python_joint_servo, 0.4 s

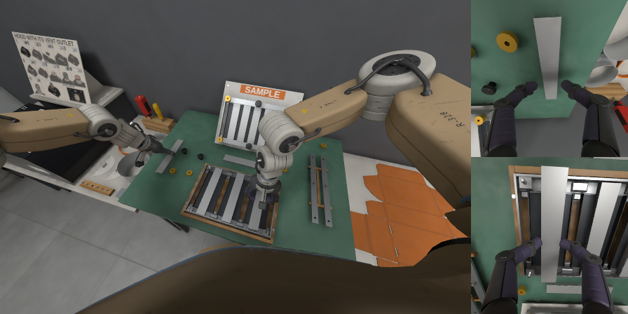R joints 91 12 -114 113 -66 -5 123, 279 -123 62, -7 3 -100, 42 91 0, 25, tips 0 -19 146, 0 23 147. L joints 87 27 -119 72 -38 -4 24, 551 235 48, 37 -17 -91, 42 91 0, 39, tips 0 28 146, 0 -27 146. Torso joints 599. Base. Camera 91 -9 599, 58 -8 -81, -14 -99 0
right.servo_j([1.589, 0.212, -1.982, 1.967, -1.147, -0.085, 2.150])
right.gripper.move(0.025)
right.move_thumb(0.000, -0.019, 0.146)
right.move_index(0.000, 0.023, 0.147)
left.servo_j([1.525, 0.472, -2.080, 1.263, -0.657, -0.064, 0.412])
left.gripper.move(0.039)
left.move_thumb(0.000, 0.028, 0.146)
left.move_index(0.000, -0.027, 0.146)
torso.move(0.599)
base.move(0.000, 0.000, 0.000)

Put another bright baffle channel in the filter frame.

right.servo_j([1.579, 0.215, -1.989, 1.965, -1.142, -0.097, 2.143])
right.gripper.move(0.010)
right.move_thumb(0.000, 0.007, 0.133)
right.move_index(0.000, -0.017, 0.126)
left.gripper.move(0.038)
left.move_thumb(0.000, 0.027, 0.145)
